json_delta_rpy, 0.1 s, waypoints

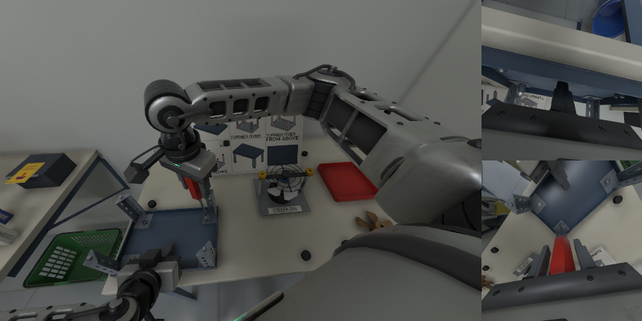R 358 -36 177, 0 0 -100, 80 60 0, 46. L 318 82 18, 67 -27 -70, 37 93 0, 0. Base. Head -26 46. Camera 112 -35 499, 63 -30 -72, -44 -90 0

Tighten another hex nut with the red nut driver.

{"right": {"position": {"x": 0.0, "y": -0.2, "z": 0.1}, "rotation": {"roll": 0.0, "pitch": 0.0, "yaw": 25.8}}, "left": {"position": {"x": 0.4, "y": 0.5, "z": -3.6}, "rotation": {"roll": 0.3, "pitch": 0.5, "yaw": 0.1}}, "head": {"pan": -0.1, "tilt": -0.1}}
